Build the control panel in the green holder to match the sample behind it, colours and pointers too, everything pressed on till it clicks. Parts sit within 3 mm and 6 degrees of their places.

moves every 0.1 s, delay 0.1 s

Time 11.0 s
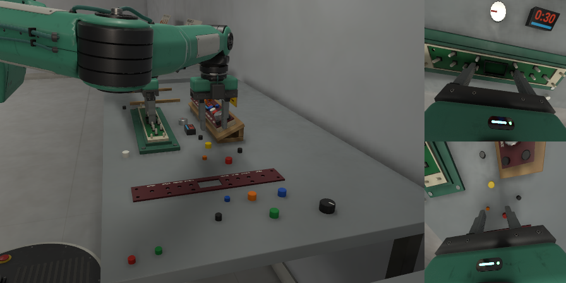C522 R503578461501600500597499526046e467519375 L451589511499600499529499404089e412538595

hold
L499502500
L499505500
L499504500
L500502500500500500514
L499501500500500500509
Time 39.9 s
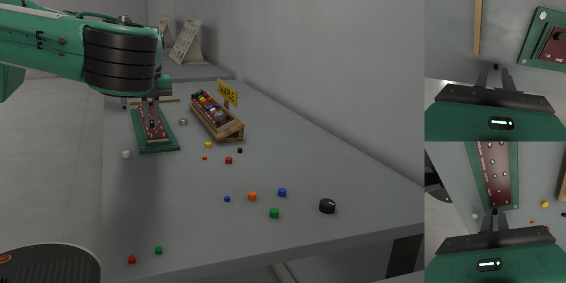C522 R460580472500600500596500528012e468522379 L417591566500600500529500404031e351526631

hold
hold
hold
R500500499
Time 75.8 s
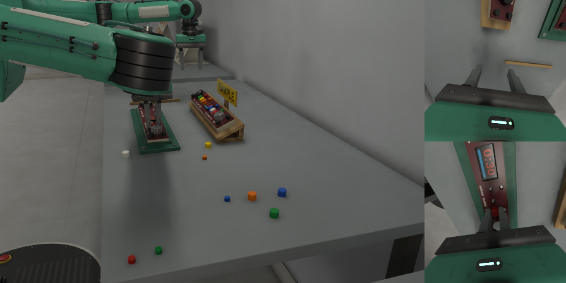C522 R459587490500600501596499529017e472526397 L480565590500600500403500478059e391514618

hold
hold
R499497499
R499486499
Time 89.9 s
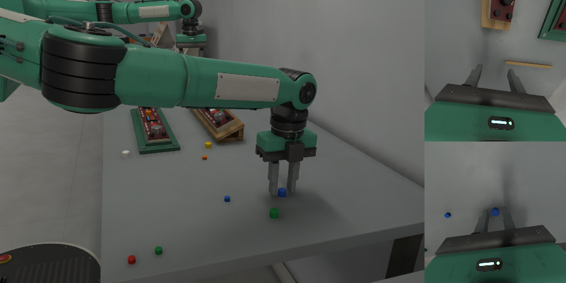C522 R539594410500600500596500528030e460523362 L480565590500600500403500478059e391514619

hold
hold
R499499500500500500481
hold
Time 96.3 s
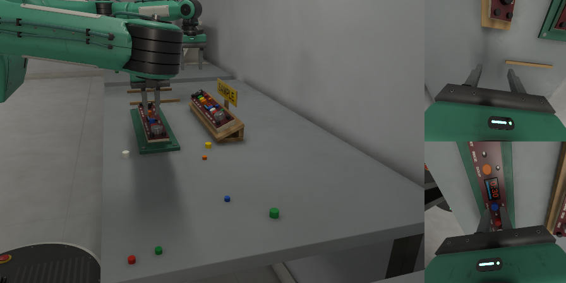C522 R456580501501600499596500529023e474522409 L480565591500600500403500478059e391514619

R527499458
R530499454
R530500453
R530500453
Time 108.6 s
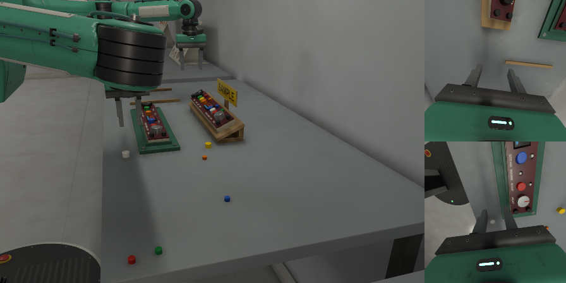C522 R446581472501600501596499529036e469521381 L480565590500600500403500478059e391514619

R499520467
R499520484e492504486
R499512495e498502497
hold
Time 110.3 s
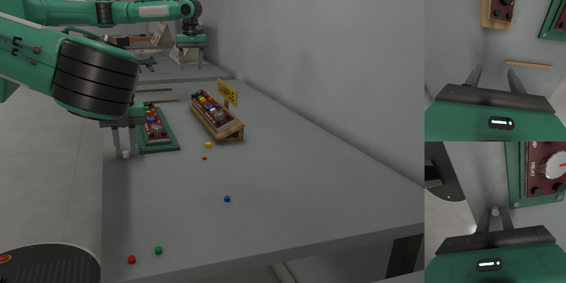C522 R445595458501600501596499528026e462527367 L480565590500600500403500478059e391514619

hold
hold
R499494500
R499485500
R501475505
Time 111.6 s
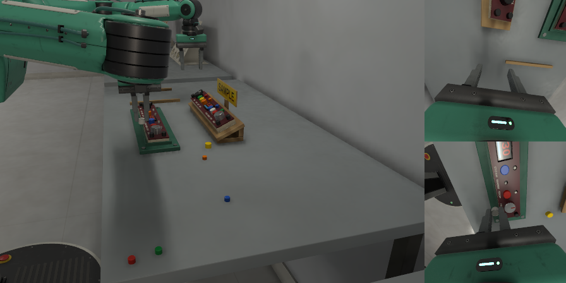C522 R453579483500600500596500528016e472520392 L480565591500600500403500478059e391513619

R509499527
R504499515
R501499505
hold
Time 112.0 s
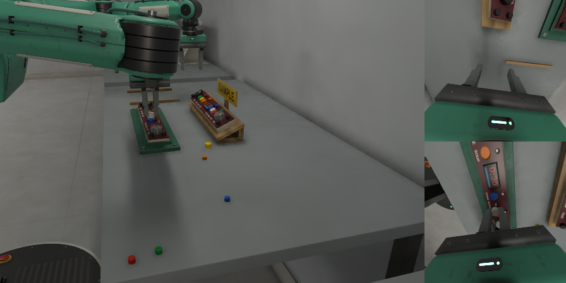C522 R457579495500600499596500528016e474520404 L480565591500600500403500478059e391513619

hold
hold
R500506499
R500513499
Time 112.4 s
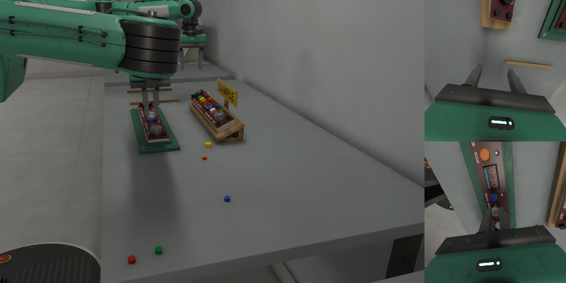C522 R457579495500600500596500528016e474520404 L480565591500600500403500478059e391513619

R499515498
R499513498
R499513499
R500513500
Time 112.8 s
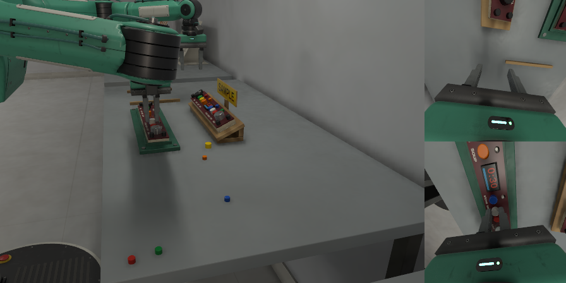C522 R457585495500600500596500528016e473523404 L480565591500600500403500478059e391513619

R499509499
hold
hold
R500504499
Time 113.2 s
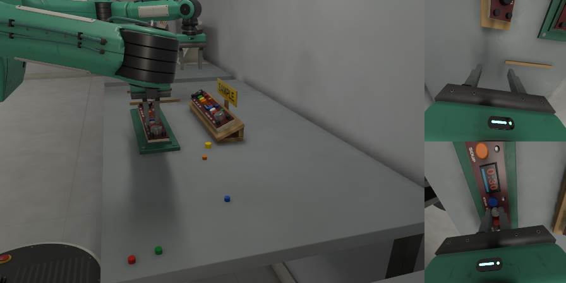C522 R457587495501600500596499528017e473525404 L480565590500600500403500478059e391513619

R500501499500500500514
R500500499500500500506
hold
hold
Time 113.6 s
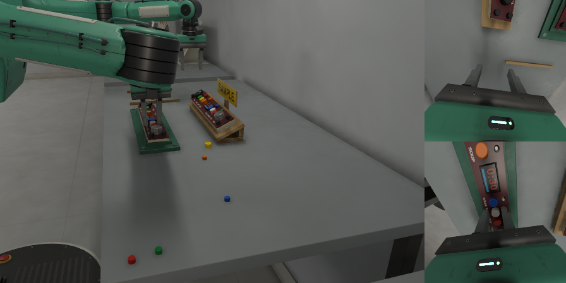C522 R457587495500600500596500528023e473525404 L480565591500600500403500478059e391514619

R498496498
R499486498
R501476498
R506482491500504500500
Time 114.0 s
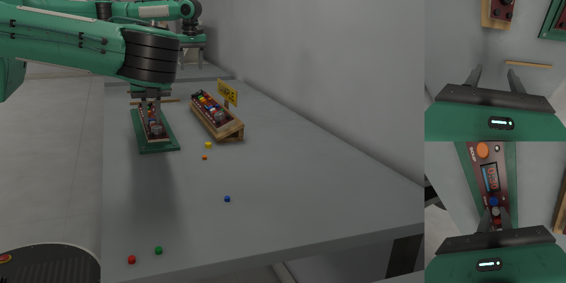C522 R457585495500600500596500528022e473524404 L480565591500600500403500478059e391513619

R513493482500508500513
R524500473500512500500
R533500468500516500500
R539500470500517500500
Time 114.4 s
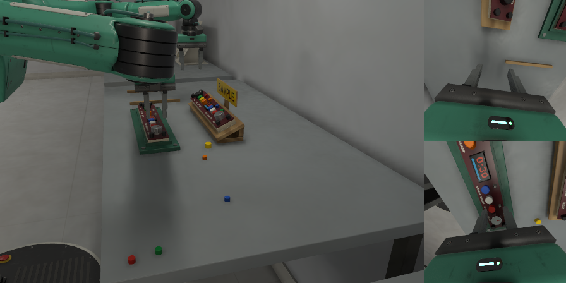C522 R463580489500600500598500518035e473521396 L480565591500600500403500478059e391513619

R544500475500518500500e495496478
R546501481500518500500e497495487
R547502484500517499500
R545508486500513499500
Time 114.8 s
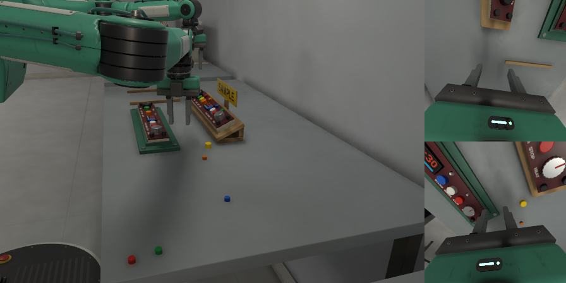C522 R481581478500600500600500491035e470520386 L480565590500600500403500478059e391514619

R540514488500509499500
R526519492500505499500
R512518496
R503512499
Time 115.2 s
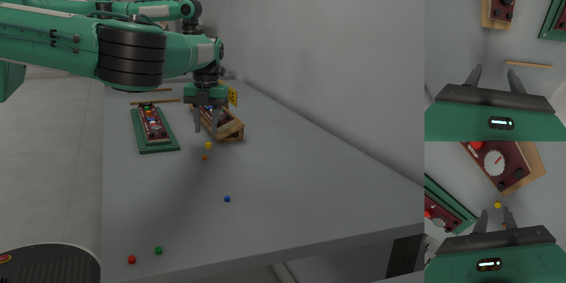C522 R498586474500600500597500477035e470522385 L480565590500600500403500478059e391514619

hold
hold
hold
hold
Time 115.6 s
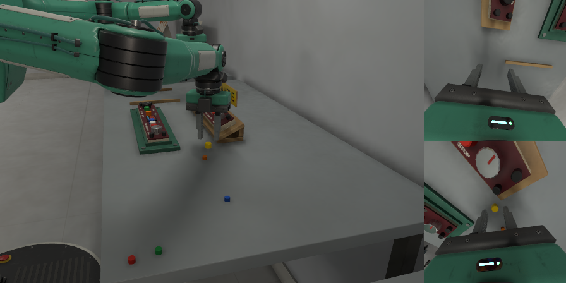C522 R499590474501600500597499477035e470523385 L480565590500600500403500478059e391514619

R499504499
R498509500500500500494
R498511500
R499509500
hold
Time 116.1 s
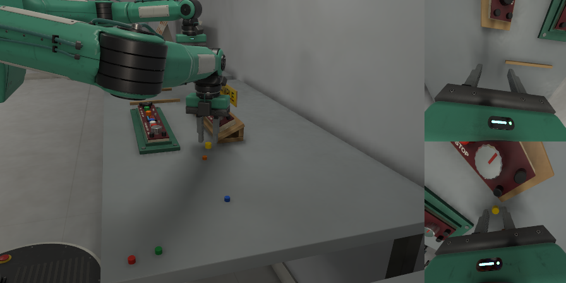C522 R499593474501600500597499477029e470525386 L480565590500600500403500478059e391514619

R499501499
R499499499500500500496
hold
R500500499500500500482
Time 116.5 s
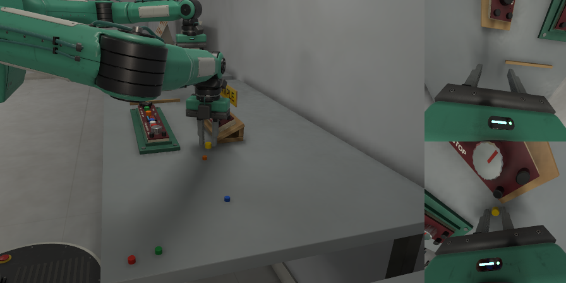C522 R499594474500600500597500477025e470525386 L480565590500600500403500478059e391514619

hold
hold
hold
R499498500
R498488500500499500500
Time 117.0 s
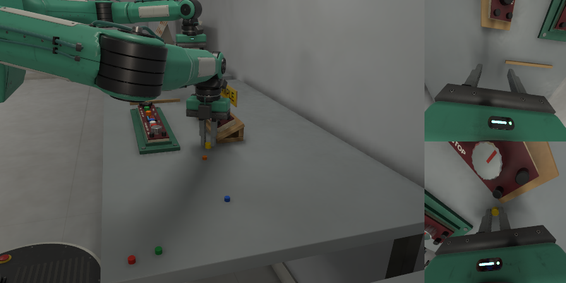C522 R499594474500600500597500477017e470525386 L480565590500600500403500478059e391514619

R496476501501497500500
R486467505501495500500
R473466511500492500500
R460475518499491500500
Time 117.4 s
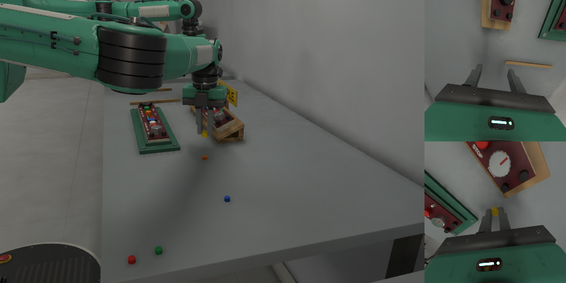C522 R495584475501600501598500482017e470522385 L480565590500600500403500478059e391514619

R452488521500491500500
R451496522500491501500
R450499523500491501500
R451499526500491501500e506501528
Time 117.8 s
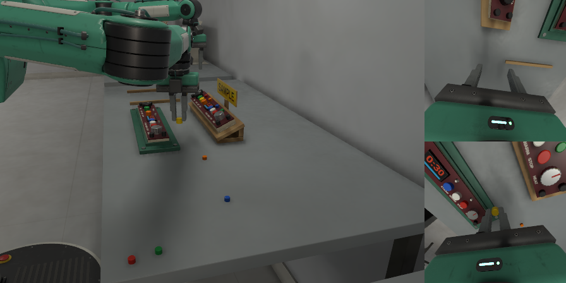C522 R476579484500600500600500496017e471520390 L480565590500600500403500478059e391514619

R454499528500491500500
R457499534500490500500
R462499539500490500500
R472499544500491500500
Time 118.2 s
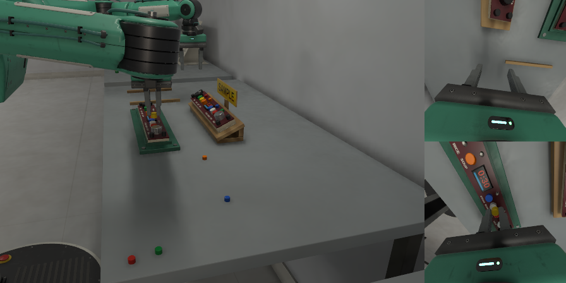C522 R456579497501600500600499510017e474521404 L480565590500600500403500478059e391514619

R480499548501491500500
R487499550501491501500
R491498549501492500500
R494498539501493500500
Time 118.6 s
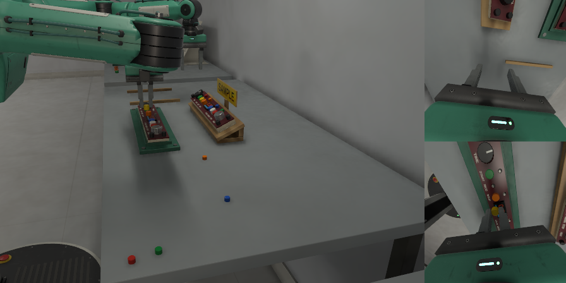C522 R449579518500600500597500523017e473522426 L480565591500600500403500478059e391514619

R496498526501495500500
R498499512
R499499503
hold
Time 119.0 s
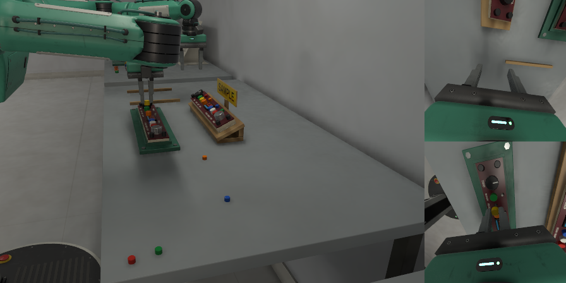C522 R447579528500600500596500528017e471522438 L480565591500600500403500478059e391513619

hold
R500506498
R501512497
R500514497
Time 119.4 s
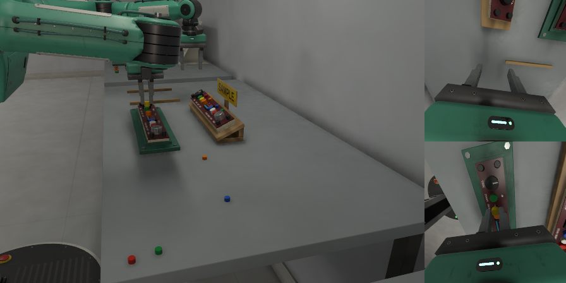C522 R447581528500600500596500528017e471522438 L480565591500600500403500478059e391513619

R500513498
R499513499
R499513500
R499509499
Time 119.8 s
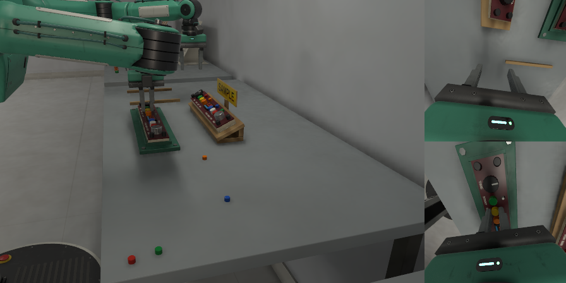C522 R447586528500600500596500528017e471525437 L480565591500600500403500478059e391513619

hold
hold
R500503498
R500500498499500500515
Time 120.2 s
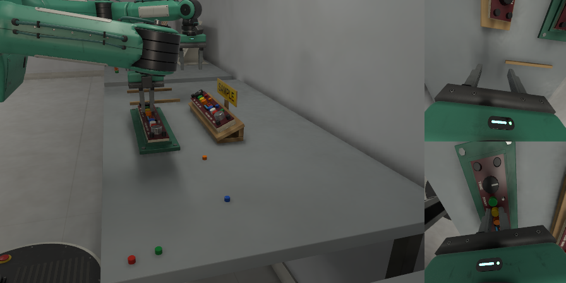C522 R447587528500600501596500528017e470526438 L480565590500600500403500478059e391514619

R500500498499500500506
R499499499
hold
R499496499
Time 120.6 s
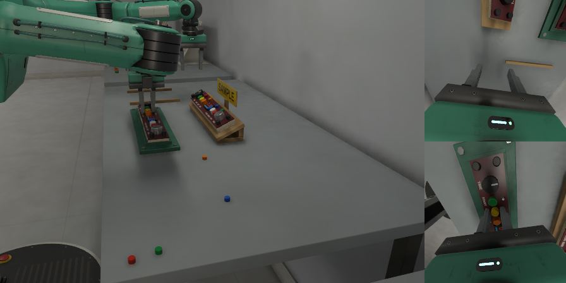C522 R448587528500600500596500528023e470526438 L480565591500600500403500478059e391514619

R499486499
R501476497
R505480488
R511492476500501500507
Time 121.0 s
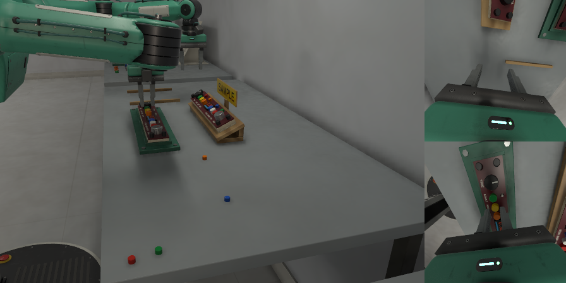C522 R448581527500600500596500528023e471523438 L480565591500600500403500478059e391513619

R517499463501502500500
R522500454500503500500
R524500449500503500500
R524500448500503500500
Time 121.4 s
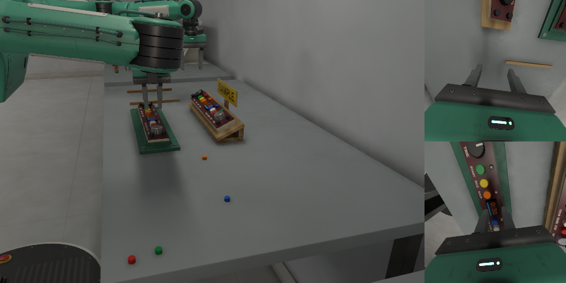C522 R456580511500600500597500525030e474522422 L480565590500600500403500478059e391513619

R524500449500503500500
R525500448499503500500
R524500449499503500500
R524499449500503500500e490493452
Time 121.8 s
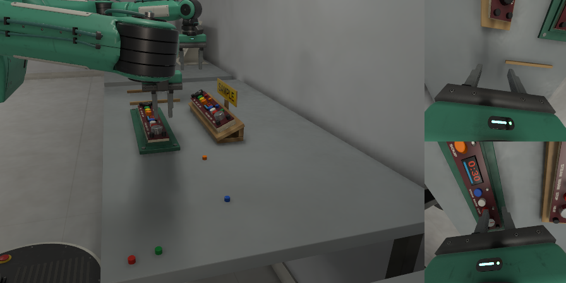C522 R467580490500600500598500521030e473521399 L480565591500600500403500478059e391514619

R524499449500503500500
R524499448500503500500
R524500448499503500500
R524500449499503499500
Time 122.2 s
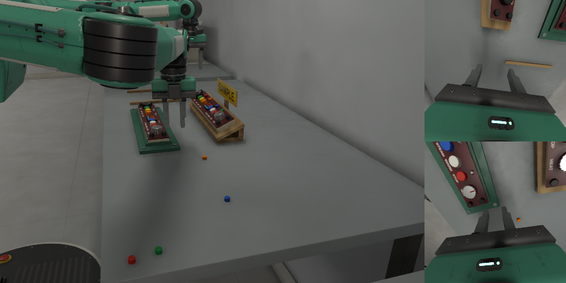C522 R478580468500600501599500517030e468518378 L480565590500600500403500478059e391513619

R524500450500503499500
R524500450500503500500
R525500449500503500500
R524500450500503500500e481495473
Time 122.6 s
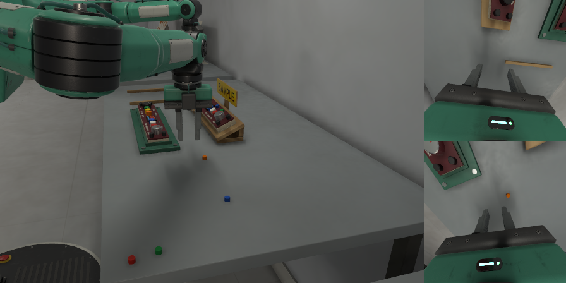C522 R489581447500600500599500512030e459517360 L480565590500600500403500478059e391513619

R524499449499503500500e481493474
R524499450499503499500
R524500450500503499500
R524501450500503500500
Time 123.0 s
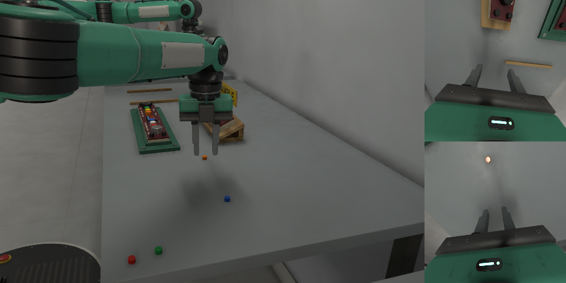C522 R500581425501600500600499508030e450515348 L480565590500600500403500478059e391514619

R522509453500503500500
R520517459499503500500
R512522474
R505521488500501499500
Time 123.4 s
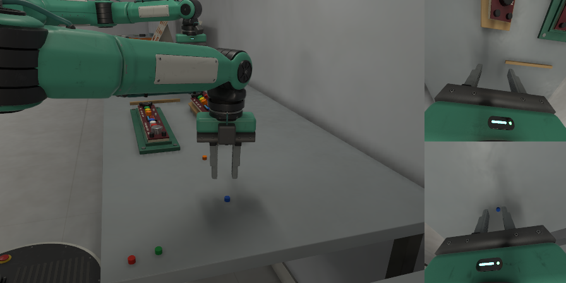C522 R509586407500600500600500504030e444516342 L480565590500600500403500478059e391514619

R501513496500501499500
R499503499
hold
hold
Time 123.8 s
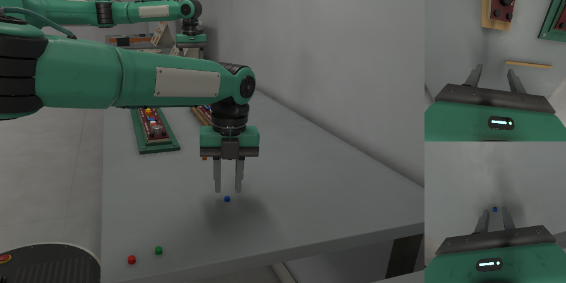C522 R510591405501600500600499503030e444518341 L480565590500600500403500478059e391514619

hold
hold
R499499502
hold
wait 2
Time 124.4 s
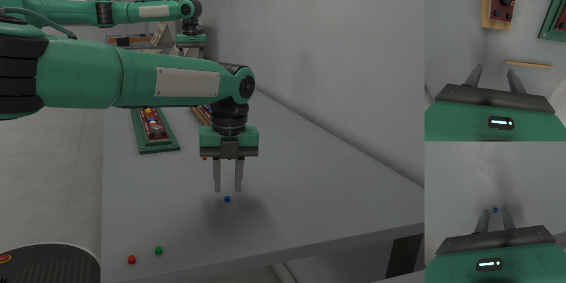C522 R510591405501600500600499503030e444518341 L480565590500600500403500478059e391514619

R499504501
R499508501500500500494
R499509500
R499507500
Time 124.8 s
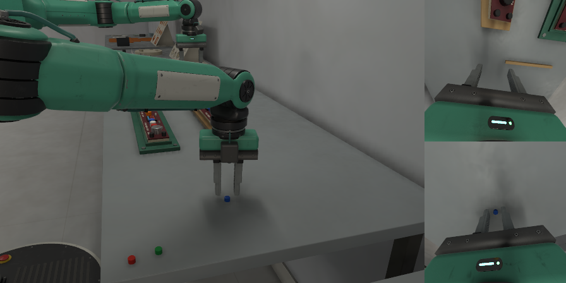C522 R510593405501600500600499503024e444519342 L480565590500600500403500478059e391514619

R499504500
hold
hold
R499499500500500500496
hold
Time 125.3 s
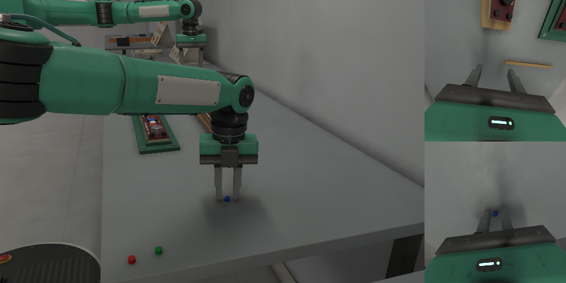C522 R510595405501600500600499503024e444519342 L480565590500600500403500478059e391514619

R499500500500500500480
hold
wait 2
R499497500
R498487501500502500500e502493501
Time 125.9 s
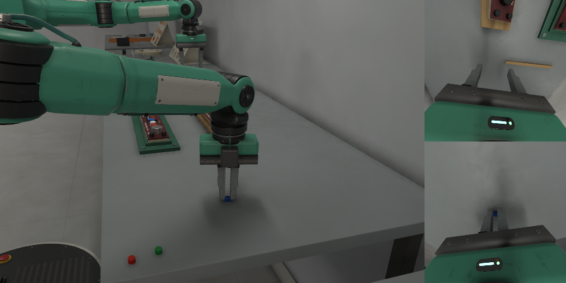C522 R510595405501600500600499503011e444519342 L480565590500600500403500478059e391514619

R497475504500505500500
R492466515500511500500
R486466529500515500500
R480476541500517500500
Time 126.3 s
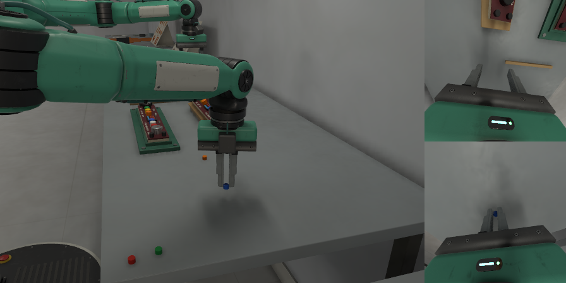C522 R509587408500600500600500495011e444516342 L480565590500600500403500478059e391514619

R477488549500518500500
R475497551500519500500
R475499551500519500500
R474499551500518500500e522502527
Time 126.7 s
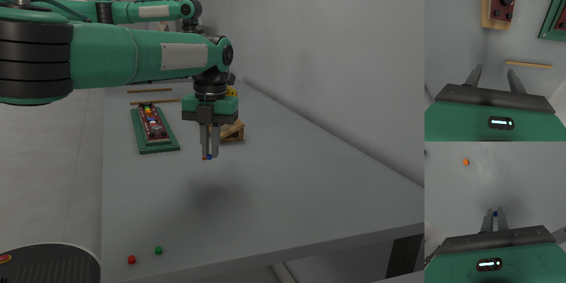C522 R500580427501600500595499469011e450516348 L480565590500600500403500478059e391514619

R475499551500518500500e523503531
R475499552500518500500e523503533
R475499551501518500500
R475498551501519500500
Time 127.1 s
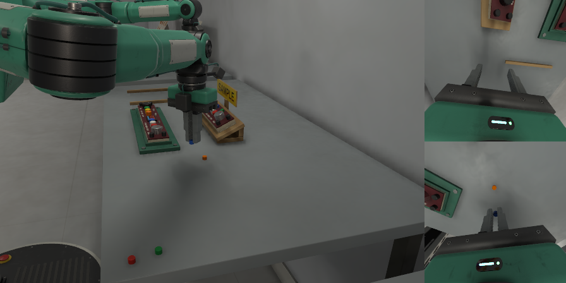C522 R489581449501600499583499445011e459517361 L480565590500600500403500478059e391513619

R474499551500519500500
R475499550500518500500
R474499551500518500500
R475499550501518500500e515504550
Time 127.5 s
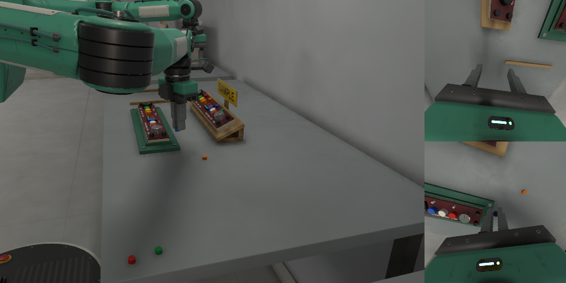C522 R478580470501600499565499424011e468520378 L480565590500600500403500478059e391513619

R475499550501518500500
R476499549500518500500
R477499547500517500500
R481500537501514500500
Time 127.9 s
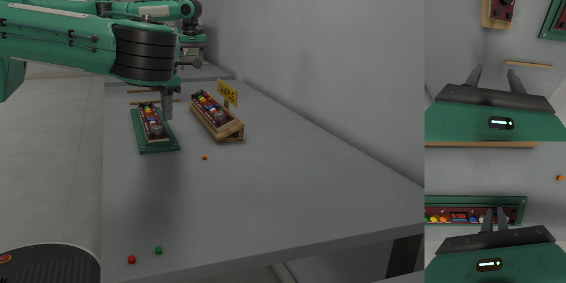C522 R468580492500600499543499410011e473522399 L480565590500600500403500478059e391514619

R486500525501510500500
R493500512
hold
hold
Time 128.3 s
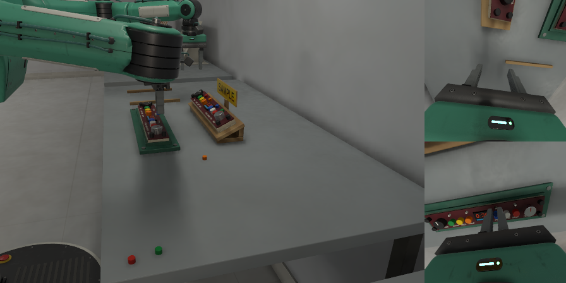C522 R462581504500600500529500404011e474524412 L480565591500600500403500478059e391513619

R499499498500501500500
hold
hold
hold
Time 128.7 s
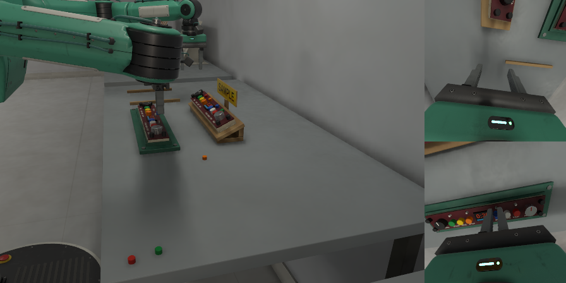C522 R462581504500600500528500404011e474524412 L480565591500600500403500478059e391513619

hold
hold
R500499498
hold
R499499498
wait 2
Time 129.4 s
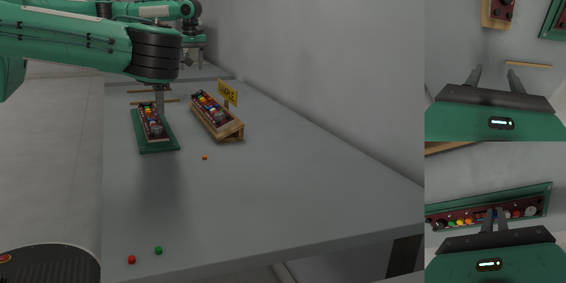C522 R462581504500600500528500404011e474524411 L480565591500600500403500478059e391514619

R500505498
R500511498
R500513498
R500512499
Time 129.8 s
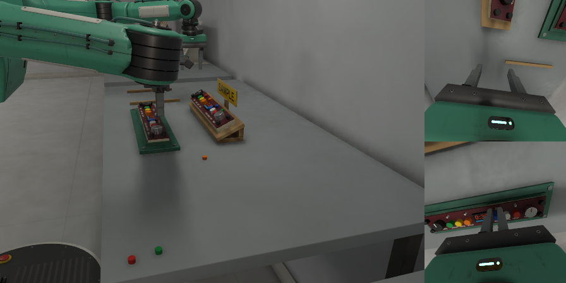C522 R462583503500600500528500404011e474525411 L480565591500600500403500478059e391514619

R499513499
R499513499
R499509499
hold
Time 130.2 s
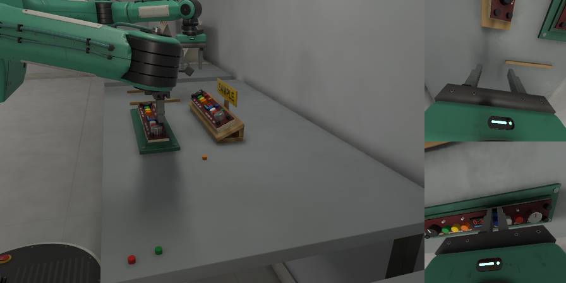C522 R462587503500600500528500404011e473528411 L480565591500600500403500478059e391513619

hold
hold
R499502499
R499500499500500499514
